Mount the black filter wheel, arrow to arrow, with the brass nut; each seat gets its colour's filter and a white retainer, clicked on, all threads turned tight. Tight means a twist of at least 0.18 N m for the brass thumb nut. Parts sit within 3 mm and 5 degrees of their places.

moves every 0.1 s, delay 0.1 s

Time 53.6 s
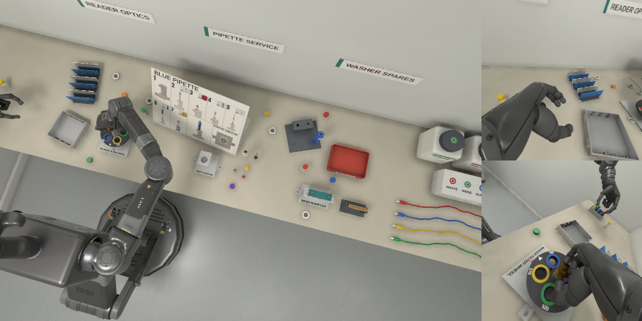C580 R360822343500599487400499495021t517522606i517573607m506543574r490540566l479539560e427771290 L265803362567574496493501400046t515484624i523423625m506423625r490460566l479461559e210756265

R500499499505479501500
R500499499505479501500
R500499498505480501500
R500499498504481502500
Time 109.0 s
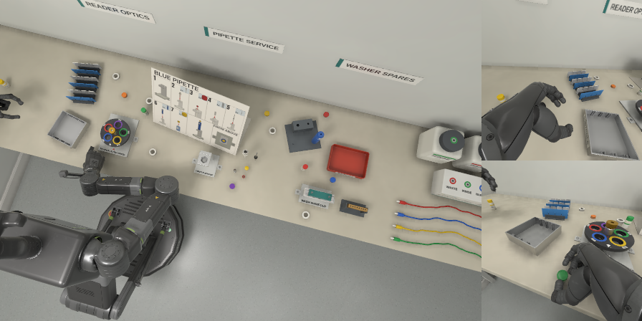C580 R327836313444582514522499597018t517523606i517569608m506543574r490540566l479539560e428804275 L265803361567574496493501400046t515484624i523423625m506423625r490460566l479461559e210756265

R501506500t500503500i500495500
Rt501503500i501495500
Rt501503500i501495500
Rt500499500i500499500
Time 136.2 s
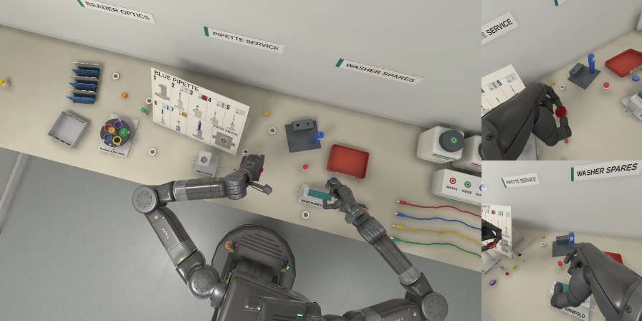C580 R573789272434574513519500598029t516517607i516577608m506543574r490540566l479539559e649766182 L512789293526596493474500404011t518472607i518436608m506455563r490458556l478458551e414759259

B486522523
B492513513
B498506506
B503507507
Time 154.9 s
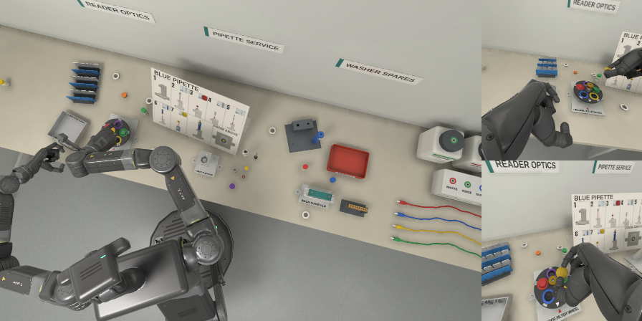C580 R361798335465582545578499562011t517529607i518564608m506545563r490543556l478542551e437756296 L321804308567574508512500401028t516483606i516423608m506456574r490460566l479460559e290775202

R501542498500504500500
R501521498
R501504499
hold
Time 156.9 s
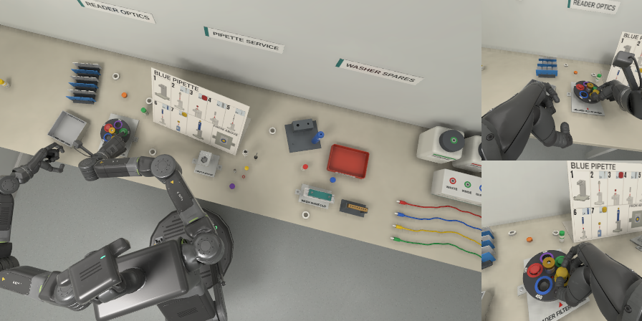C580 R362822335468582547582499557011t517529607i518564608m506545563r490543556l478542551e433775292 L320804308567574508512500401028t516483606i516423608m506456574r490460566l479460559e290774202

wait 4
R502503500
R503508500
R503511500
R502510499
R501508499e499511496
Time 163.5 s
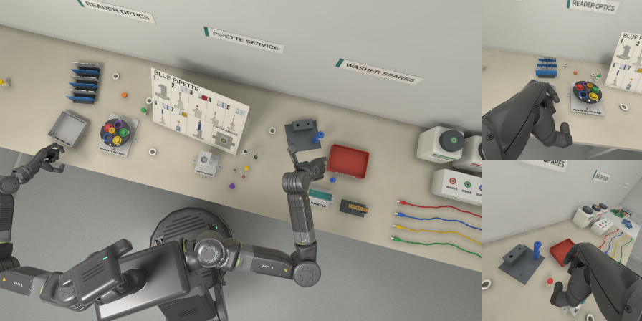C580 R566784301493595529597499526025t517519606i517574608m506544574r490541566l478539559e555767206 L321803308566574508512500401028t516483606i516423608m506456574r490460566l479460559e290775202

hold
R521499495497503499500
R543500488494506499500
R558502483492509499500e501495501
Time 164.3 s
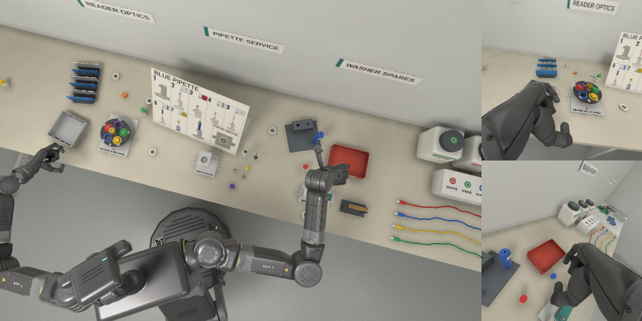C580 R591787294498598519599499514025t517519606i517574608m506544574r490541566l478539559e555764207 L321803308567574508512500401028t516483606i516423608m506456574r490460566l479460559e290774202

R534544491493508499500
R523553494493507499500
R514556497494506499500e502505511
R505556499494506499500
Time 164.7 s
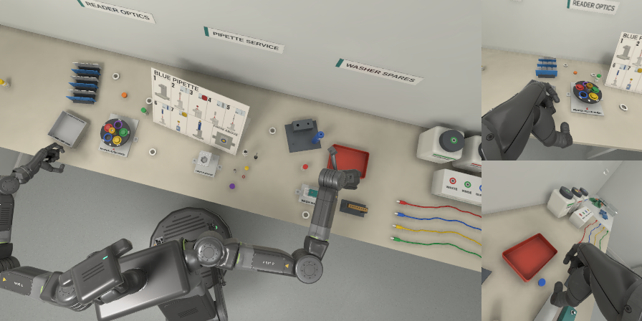C580 R605803290500600509600500503025t517519606i517574608m506544574r490541566l478539559e556763209 L321803308566574508512500401028t516483606i516423608m506456574r490460566l479460559e290775202

R501553501495505499500
R499546501496504500500
R499537501497503500500
R499526501
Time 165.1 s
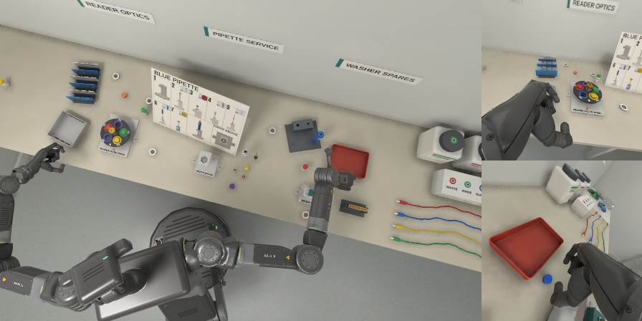C580 R607825289501600501600499497025t517519606i517574608m506544574r490541566l478539559e556765215 L321803308566574508512500401028t516483606i516423608m506456574r490460566l479460559e290775202

R499518500
R499508500
hold
hold
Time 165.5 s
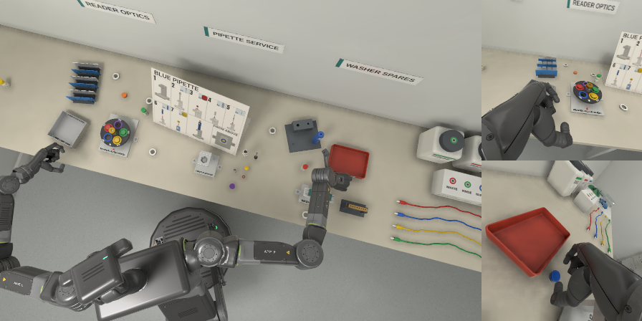C580 R607833289501600500600499495025t517519606i517574608m506544574r490541566l478539559e557765217 L321803308566574508512500401028t516483606i516423608m506456574r490460566l479460559e290775202

hold
R499499500
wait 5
R499504500t500502500i500498500e501503500
R498509501t500505500i500495500e500505502 Le500501500
R498512501i500495500
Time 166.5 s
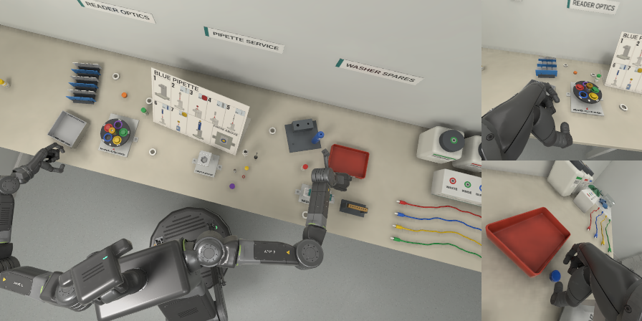C580 R607834289501600500600499495025t517519606i517574608m506544574r490541566l478539559e557765217 L321803308566574508512500401028t516483606i516423608m506456574r490460566l479460559e290775202

R499511501i500495500
R499509500i500495500
R499506501t501502500i501495500
Rt501502500i501495500
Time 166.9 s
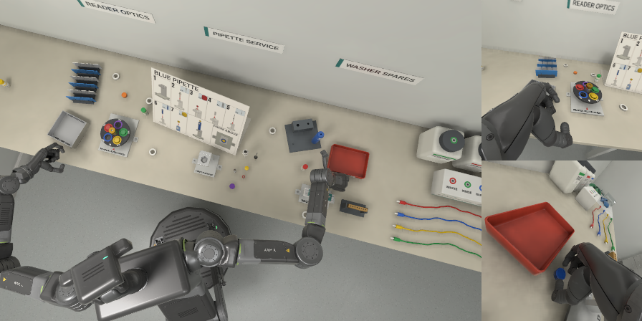C580 R607838289501600500600499495017t517524606i517568608m506544574r490541566l478539559e557766219 L321803308566574508512500401028t516483606i516423608m506456574r490460566l479460559e290775202

Rt501503500i501495500
Rt500504500i500495500
Rt499500500i500499500
Rt500502499i500498498r500500499
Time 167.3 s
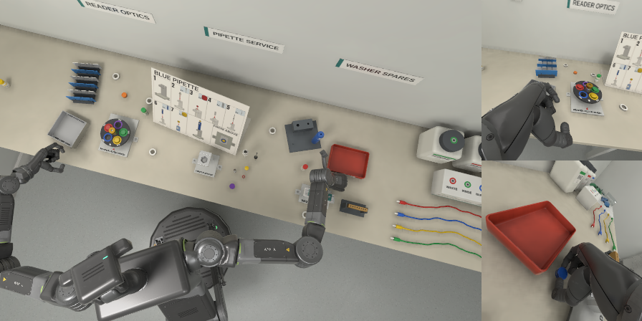C580 R607839290501600500600499495012t518526607i518563608m506544574r490541566l478539559e557766219 L321803308566574508512500401028t516483606i516423608m506456574r490460566l479460559e290775202

Rt500504498i501496497m500500497r500500497l501501498
Rt501506498i501494497
Rm500500497r500500497l501501497
Rt500505498i501492497m500500497r500500497
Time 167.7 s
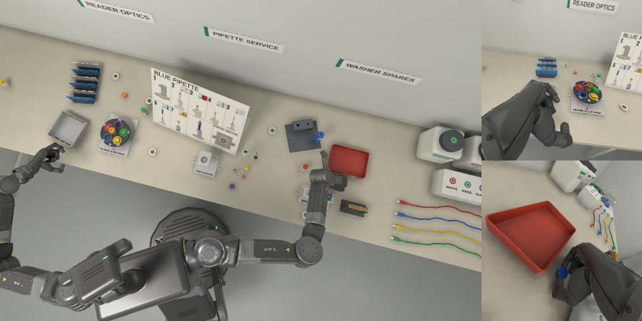C580 R607839290501600500600499495011t518528606i518563608m506544572r490541564l479540558e557766219 L321803308566574508512500401028t516483606i516423608m506456574r490460566l479460559e290775202

R497499500m500500497r500500497l500500498
Rm500500497r500500497l500500498
hold
Rm500500497r500500497l500501498
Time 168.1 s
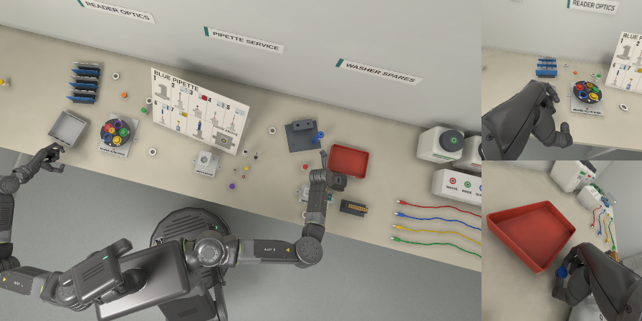C580 R606839290501600500600499495010t518528607i518563608m506544568r490541561l479540555e557766219 L321803308566574508512500401028t516483606i516423608m506456574r490460566l479460559e290775202

hold
hold
R499489501m500500497r500501498l500501498
R499477501
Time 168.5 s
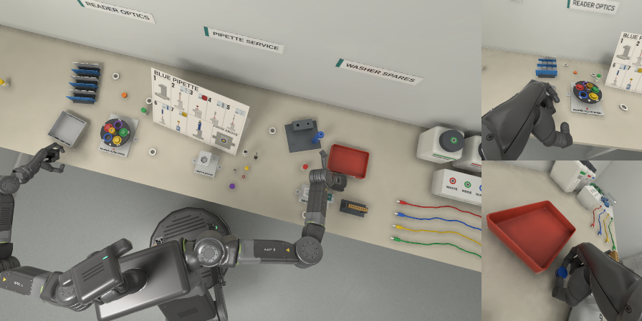C580 R606839289501600500600499495010t518528607i518563608m506544565r490540558l478541553e557766219 L321803308566574508512500401028t516483606i516423608m506456574r490460566l479460559e290775202

R499460501500496500500
R499449500500491500500m500501499r499501499
R497440500500487500500e498495481
R494438501500486499500e498497482 Le500499501
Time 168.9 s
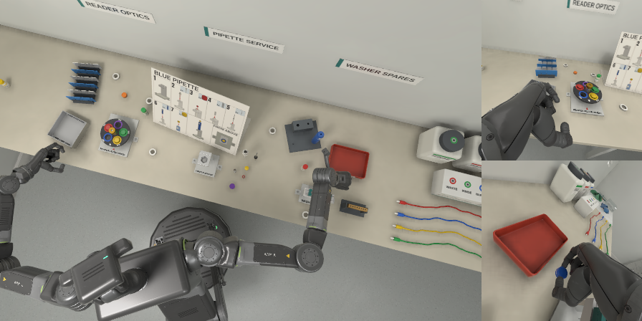C580 R606824290501600500600499503011t518528607i518563608m506544563r490542557l478542551e557764215 L321803308566574508512500401028t516483606i516423608m506456574r490460566l479460559e290775202

R487440503500485500500
R478444504500484500500
R466451507500482500500
R456460509500482500500
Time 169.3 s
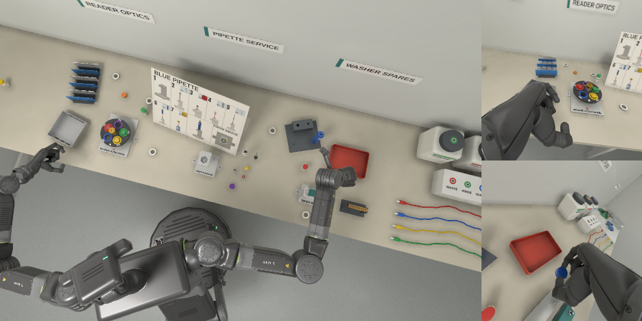C580 R600801291501600501597499523011t518528607i518563608m506545562r490542556l478542551e556762209 L321803308566574508512500401028t516483606i516423608m506456574r490460566l479460559e290775202

R448472511500481500500e498502492
R443482512500481500500
R440491513500480501500
R439497513500479501500
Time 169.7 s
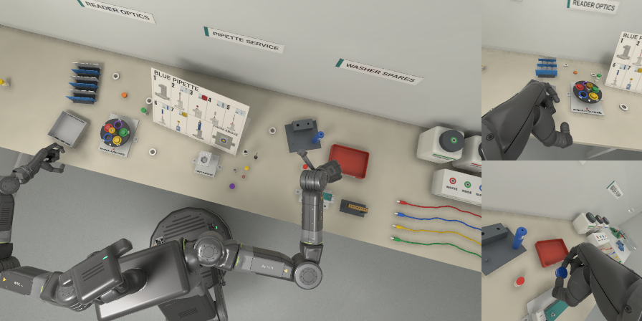C580 R580791294502600501588498547011t518528607i518563608m506545562r490542556l478542551e555762205 L321803308567574508512500401028t516483606i516423608m506456574r490460566l479460559e290775202

R439499512500479501500e500503501
R440500512500479501500e501504504
R442500513500479501500e502504508
R442501513499478501500
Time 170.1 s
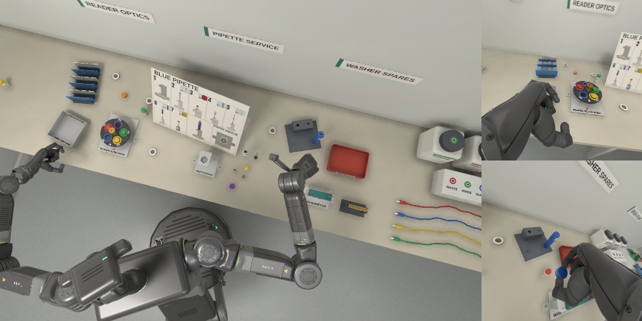C580 R557791299501600502572498570011t518528607i518563608m506545562r490542556l478542551e555763205 L321803308566574508512500401028t516483606i516423608m506456574r490460566l479460559e290774202

R442499512499478501500
R443499512500479501500
R443499512500479501500e504499520
R443499512500479500500e504498525
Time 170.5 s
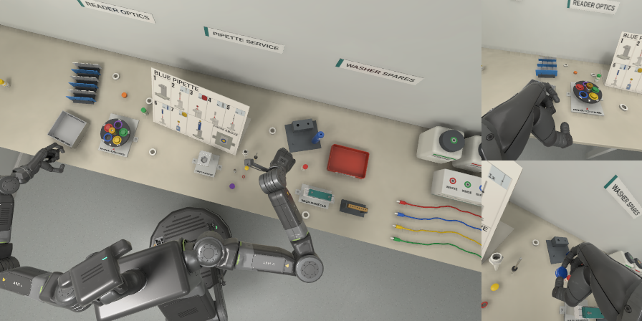C580 R535791303500600501549499587011t518528607i518563608m506545562r490542556l478542551e556762210 L321803308567574508512500401028t516483606i516423608m506456574r490460566l479460559e290774202

R444499512500479500500e503498530
R444499512500479501500e502497533
R443500512500479501500
R442500512500479501500
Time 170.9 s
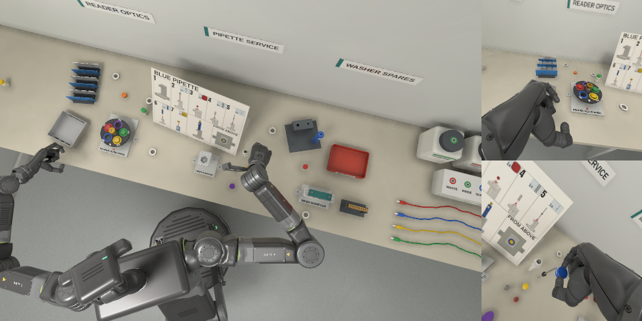C580 R513791307500600501522499598011t518528607i518563608m506545562r490542556l478542551e557761222 L321803308566574508512500401028t516483606i516423608m506456574r490460566l479460559e290774202

R441500512500479501500
R440499512500479501500
R440499512500479500500
R440499512500479500500t498505497r500501499
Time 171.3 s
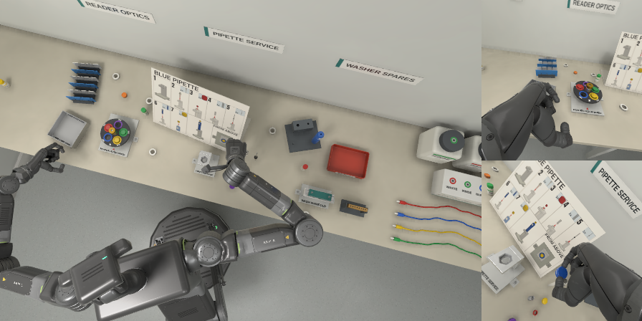C580 R490791311499600500494500600011t518528607i518563608m506545562r490542556l478542551e556758239 L321803308566574508512500401028t516483606i516423608m506456574r490460566l479460559e290774202

R440499512500480500500
R439499512500481501500
R439499512500482501500
R440500512500482501500e469491551
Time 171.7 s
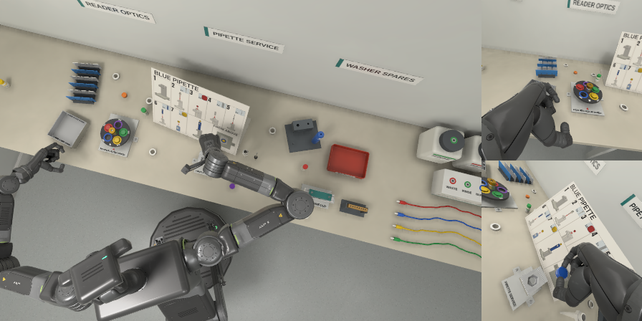C580 R466791316499600500467500595011t516529607i518564608m506545562r490543556l478542551e549754260 L321803308566574508512500401028t516483606i516423608m506456574r490460566l479460559e290774202

R441501511500483500500
R442503511501484500500
R444508510500486501500
R451513510500488501500
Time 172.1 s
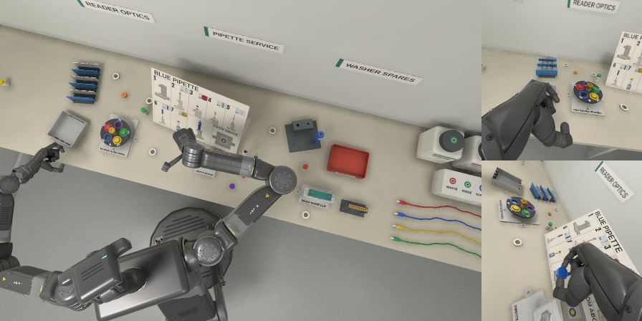C580 R443792320500600499447500585011t516529607i518564608m506545562r490543556l478542551e535751280 L321804308567574508512500401028t516483606i516423608m506456574r490460566l479460559e290775202

R464519507500490501500
R478523504501493501500
R491522501501496501500
R498516499e498504501
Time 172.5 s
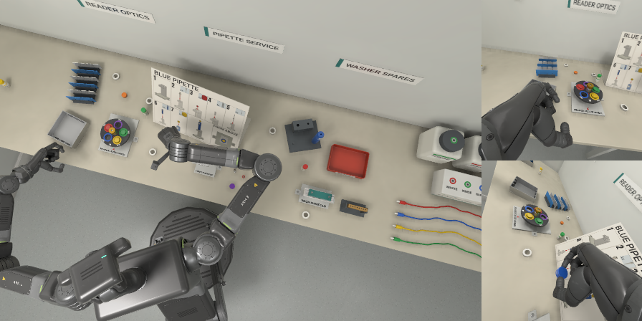C580 R429800323499600499437500577011t516529607i518564608m506545562r490543556l478542551e524754290 L320804308567574508512500401028t516483606i516423608m506456574r490460566l479460559e290775202

R501509499
hold
hold
hold
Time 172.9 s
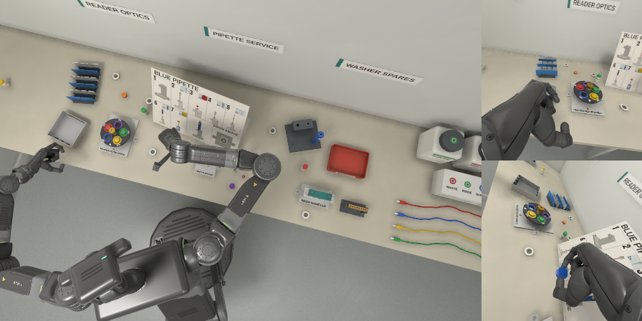C580 R429803322499600499436500577011t516529607i518564608m506545562r490543556l478542551e524755290 L321804308567574508512500401028t516483606i516423608m506456574r490460566l479460559e290774202

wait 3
R502498498t501504497
hold
R502499499
hold
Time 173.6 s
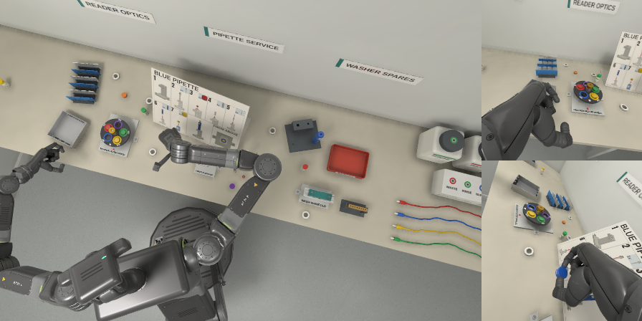C580 R429803322499600499436500577011t517529607i518564608m506545562r490543556l478542551e524755290 L321804308567574508512500401028t516483606i516423608m506456574r490460566l479460559e290774202

hold
B501502499
B504507495
B509515488
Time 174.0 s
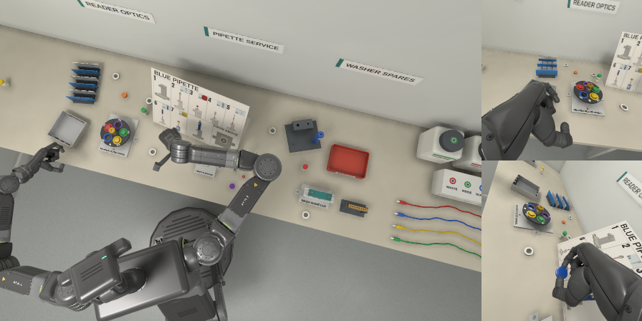C580 R429803322498600499436500577011t518529607i518564608m506545562r490543556l478542551e524755290 L321803308567574508512500401028t516483606i516423608m506456574r490460566l479460559e290774202

B514523481
B518531475
B522537471
B527543465
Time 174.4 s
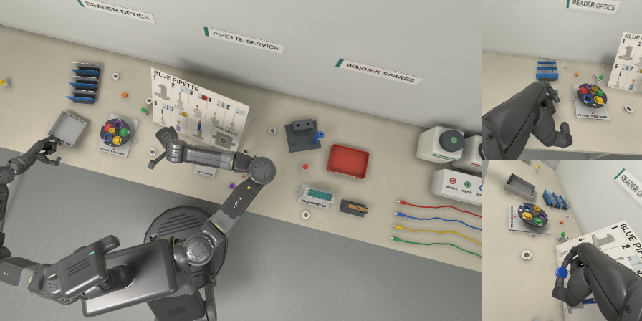C580 R425803325498600499441500581011t518529607i518564608m506545562r490543556l478542551e518755287 L316803317567574504506500400028t516483606i516423608m506456574r490460566l479460559e280774211

B531549460
B533553457
B536557454
B537559452
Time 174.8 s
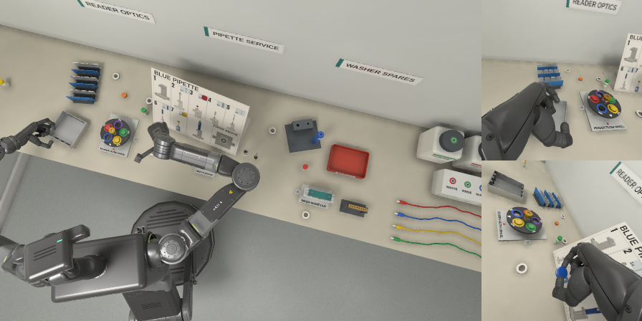C580 R416803330498600500451499587011t518529607i518564608m506545562r490543556l478542551e505755282 L307803335567574496495500400028t516483606i516423608m506456574r490460566l479460559e260774233

B539561450
B539561450
B539561450
B538560451
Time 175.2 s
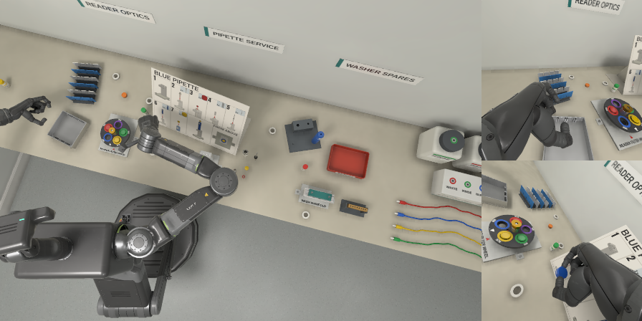C580 R406803339499600500464500593011t518529607i518564608m506545562r490543556l478542551e488755278 L298804360566574487480500402028t516483606i516423608m506456574r490460566l479460559e238774265

B537558453
B534554456
B531549460
B527544464
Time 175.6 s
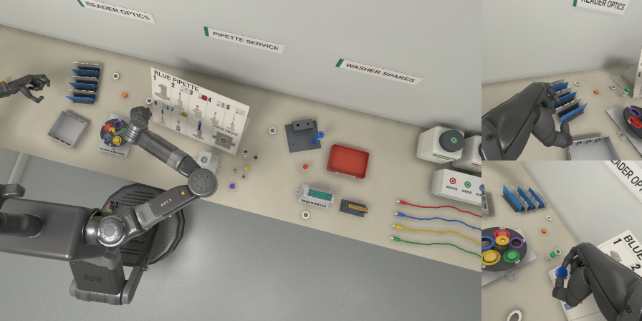C580 R397803349499600500478500598011t518529607i518564608m506545562r490543556l478542551e467755276 L293804386563574477466500406028t516483606i516423608m506456574r490460566l479460559e218774305

B523538469
B519532474
B515525480
B511518486
